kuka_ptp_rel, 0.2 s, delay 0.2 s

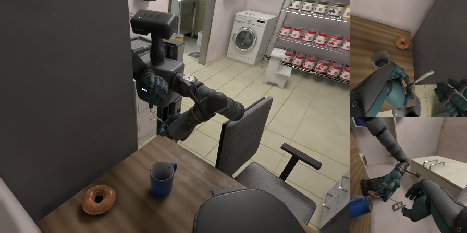R joints 145 1 -107 125 16 -66 97, 363 199 234, 86 35 -36, -1 73 69, 28, tips 15 25 124, 21 68 125, 4 68 125, -12 69 122, -28 71 109. L joints 89 74 -54 88 123 -97 51, 385 252 171, -37 -75 -55, -87 6 49, 0, tips 18 -36 106, 20 -51 107, 6 -45 65, -10 -42 57, -22 -41 52. Torso joints 625. Camera 868 534 640, -71 -36 -61, -49 87 7

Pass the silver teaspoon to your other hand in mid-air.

R: PTP_REL {A1 -1.69, A2 -0.59, A3 -1.77, A4 -2.03, A5 -3.03, A6 1.47, A7 -0.61}
R: GRIP(9.1)
R: SET_thumb({thumb_x 2.0, thumb_y 16.3, thumb_z -5.0})
R: SET_index({index_x 0.0, index_y -7.4, index_z -2.0})
R: SET_middle({middle_x 0.0, middle_y -2.3, middle_z -1.0})
R: SET_ring({ring_x 0.0, ring_y -1.0, ring_z 0.0})
R: SET_little({little_x 0.0, little_y -1.0, little_z 0.0})
L: PTP_REL {A1 -0.07, A2 -0.03, A3 -0.03, A4 -0.03, A5 -0.03, A6 0.07, A7 -0.06}
L: GRIP(0.3)
